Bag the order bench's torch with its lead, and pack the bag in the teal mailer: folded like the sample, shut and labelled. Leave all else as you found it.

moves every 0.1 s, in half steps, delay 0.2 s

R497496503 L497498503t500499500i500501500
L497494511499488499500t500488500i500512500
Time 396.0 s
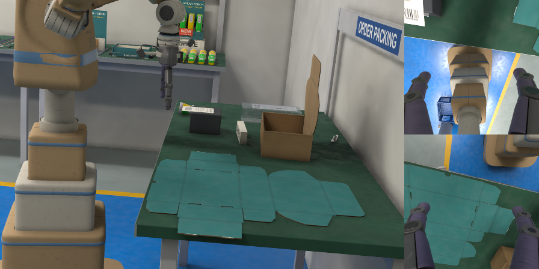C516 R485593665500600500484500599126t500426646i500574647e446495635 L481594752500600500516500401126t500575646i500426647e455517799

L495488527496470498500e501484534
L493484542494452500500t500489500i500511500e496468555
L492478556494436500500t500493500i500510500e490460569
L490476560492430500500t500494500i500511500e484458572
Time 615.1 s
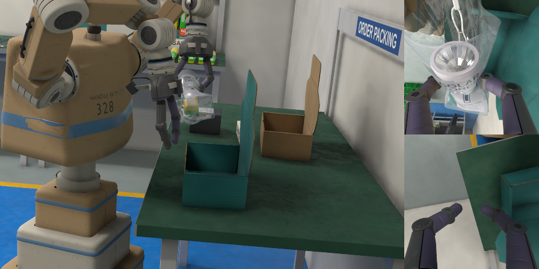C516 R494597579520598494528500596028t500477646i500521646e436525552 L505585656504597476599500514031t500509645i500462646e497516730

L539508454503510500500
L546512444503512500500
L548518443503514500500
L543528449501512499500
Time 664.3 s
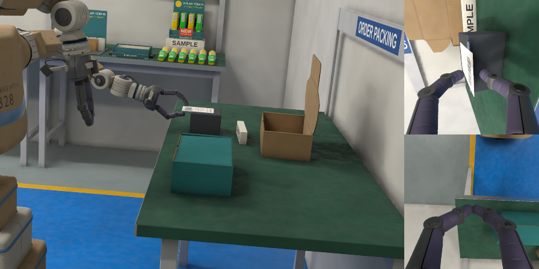C516 R446592590521598499503500600000t500494645i500507646e395522550 L496627794597526499474597501024t500521646i500480647e382577800

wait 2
Lt500495500i500506500
hold
Lt500495500i500506500
Lt500495500i500506500
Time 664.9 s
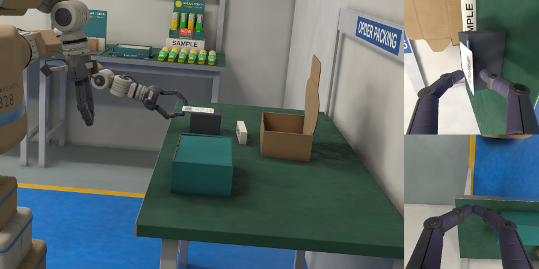C516 R446592590521598499503500600000t500494645i500507646e395522550 L496627795597526499474597501022t500520646i500481647e381577800

Lt500495500i500506500
Lt500495500i500506500
Lt500495500i500506499
Lt500495500i500506499
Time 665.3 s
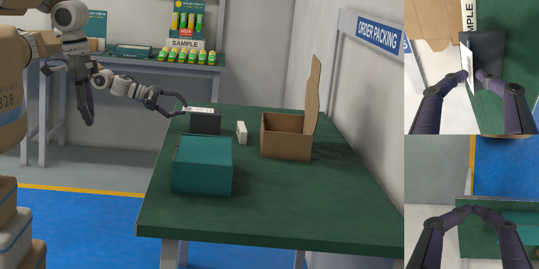C516 R446592590521598499503500600000t500494645i500507646e395522550 L496627795597526499474597501008t500513646i500488647e381577800

Lt500495500
Lt500498499i500504498
Lt500495497i500510495
Lt500491495i500516492
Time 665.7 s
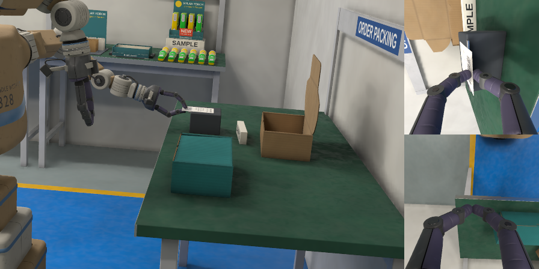C516 R446592590521598499503500600000t500494645i500507646e395522550 L495627795597526499474597501000t500508647i500493647e381577800

Lt500490495
Lt500490495i500516492
hold
Li500515493
L497492497500500503500
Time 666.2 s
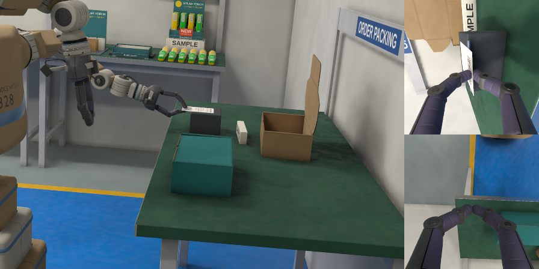C516 R446592590521598499503500600000t500494645i500507646e395522550 L496627795597526499474597501000t500507645i500494646e381577800

L499484499500500506500
L500472497500500508500
L500462497501500510500
L500452497501500513500
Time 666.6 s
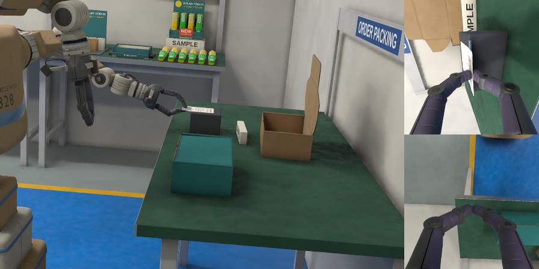C516 R446592590521598499503500600000t500494645i500507646e395522550 L496626795596528499472596500000t500507645i500495646e380577801

L500446497499500514500
L499438499499500514500
L494430497501500516500
L488426487502504514500
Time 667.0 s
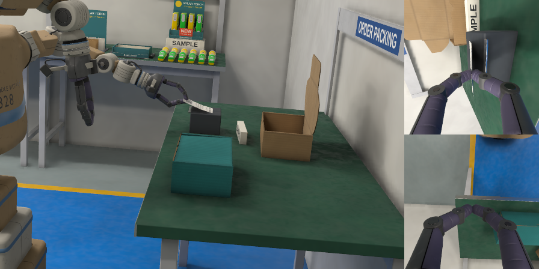C516 R446592590521598499503500600000t500494645i500507646e395522550 L496617794593536499464593500000t500507645i500495646e377576801

L482430468501508513500
L480446445501514510500
L478468423501522507500
L476482408501526504500
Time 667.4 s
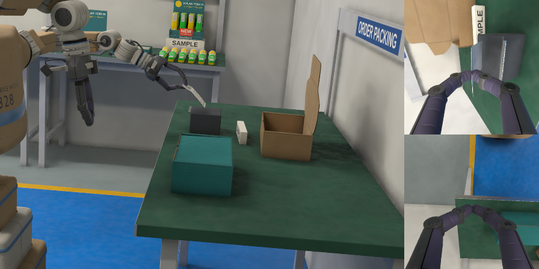C516 R446592590521598499503500600000t500494645i500507646e395522550 L494603791589545496455589502000t500507645i500495646e376574801

L477488404501526501500
L477490404500526500500
L477488404500526500500
L479488406501526501500
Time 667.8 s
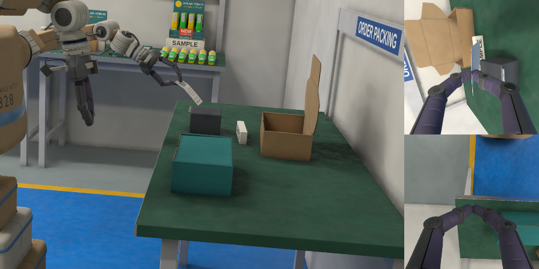C516 R446592590521598499503500600000t500494645i500507646e395522550 L490599773586548482454588511000t500507645i500495646e377572801

L477488404500526503500
L477490407499526501500
L477490407500526500500
L477488404500528500500
